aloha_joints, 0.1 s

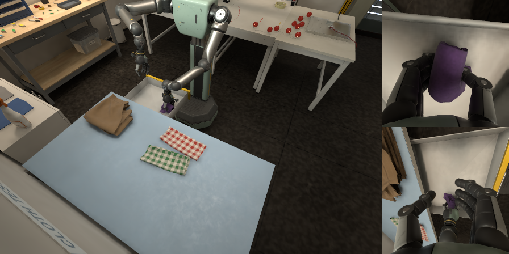R joints 91 40 -94 106 -82 -12 -25, 553 -186 953, 21 -1 -98, -98 -1 -21, 40, tips 0 -29 145, 23 28 146, 0 28 147, -23 28 147. L joints 34 0 -26 55 -64 -75 -94, 573 46 705, 5 -1 -100, 100 0 5, 23, tips 0 25 144, 23 -16 147, 0 -16 146, -23 -16 147. Torso joints 760. Base. Camera 1394 723 1824, -52 -29 -80, -49 87 0
[0.596, -0.008, -0.452, 0.964, -1.113, -1.313, -1.640, 0.19, 0.000, 0.025, 0.144, 0.023, -0.016, 0.147, 0.000, -0.016, 0.146, -0.023, -0.016, 0.147, 1.585, 0.693, -1.638, 1.854, -1.431, -0.207, -0.432, 0.32, 0.000, -0.029, 0.145, 0.023, 0.028, 0.146, 0.000, 0.028, 0.147, -0.023, 0.028, 0.147, 0.760, 0.000, 0.000, 0.000]

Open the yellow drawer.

[0.698, -0.065, -0.386, 0.742, -1.129, -1.324, -1.691, 0.18, 0.000, 0.025, 0.145, 0.023, -0.015, 0.147, 0.000, -0.015, 0.146, -0.023, -0.016, 0.147, 1.585, 0.693, -1.637, 1.855, -1.430, -0.207, -0.432, 0.31, 0.000, -0.029, 0.145, 0.023, 0.027, 0.146, 0.000, 0.027, 0.147, -0.023, 0.027, 0.146, 0.760, 0.000, 0.000, 0.000]
